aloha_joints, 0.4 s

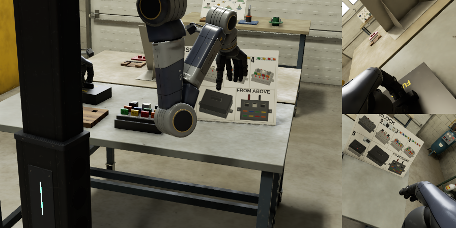R joints 95 14 -60 137 32 -106 -13, 334 -307 263, 0 0 -100, 100 0 0, 96, tips 15 -12 123, 21 106 124, 4 106 125, -13 107 122, -28 104 102. L joints 27 43 4 41 20 -49 -37, 635 439 68, 5 1 -100, -100 -4 -5, 13, tips 15 -33 124, 24 -60 126, 6 -62 125, -10 -40 66, -22 -39 60. Torso joints 746. Base. Camera -1055 -799 680, 85 41 -34, 45 -89 3
[0.477, 0.749, 0.075, 0.714, 0.349, -0.861, -0.652, 0.14, 0.015, -0.033, 0.124, 0.024, -0.060, 0.126, 0.006, -0.062, 0.125, -0.010, -0.040, 0.066, -0.022, -0.039, 0.060, 1.663, 0.241, -1.048, 2.385, 0.562, -1.857, -0.223, 1.00, 0.015, -0.012, 0.123, 0.021, 0.106, 0.124, 0.004, 0.106, 0.125, -0.013, 0.107, 0.122, -0.028, 0.104, 0.102, 0.746, 0.000, 0.000, 0.000]

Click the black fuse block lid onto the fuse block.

[0.463, 0.723, 0.066, 0.888, 0.308, -0.994, -0.571, 0.00, 0.017, -0.050, 0.118, 0.023, -0.052, 0.122, 0.005, -0.052, 0.122, -0.010, -0.040, 0.062, -0.020, -0.039, 0.055, 1.667, 0.240, -1.047, 2.386, 0.564, -1.858, -0.226, 1.00, 0.015, -0.012, 0.123, 0.021, 0.106, 0.124, 0.004, 0.106, 0.125, -0.013, 0.107, 0.122, -0.028, 0.104, 0.102, 0.746, 0.000, 0.000, 0.000]
